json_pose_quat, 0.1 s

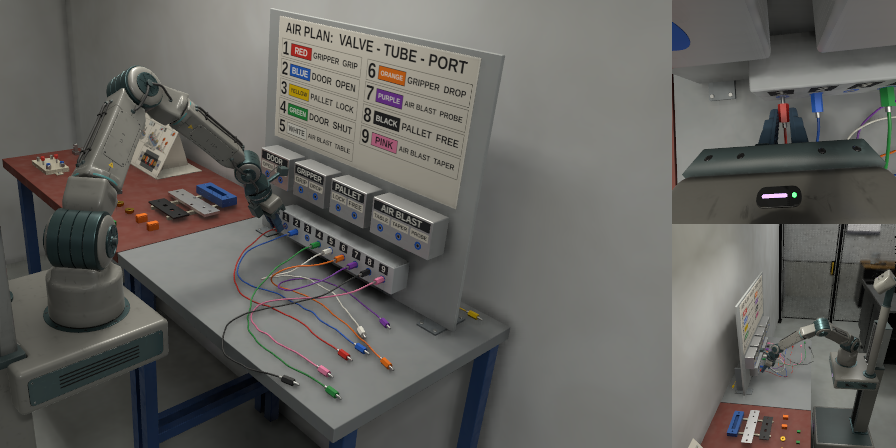R 682 137 942, 49 -2 -87, -4 -100 -1, 15. Base. Camera -425 -1118 1686, 67 62 -40, 70 -71 8
{"arm": {"position": [0.682, 0.137, 0.942], "rotation": [0.003, 0.967, -0.022, 0.254], "gripper": 0.015}, "base": [0.000, 0.000, 0.000]}

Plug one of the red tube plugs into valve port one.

{"arm": {"position": [0.689, 0.136, 0.942], "rotation": [0.004, 0.966, -0.024, 0.256], "gripper": 0.000}}
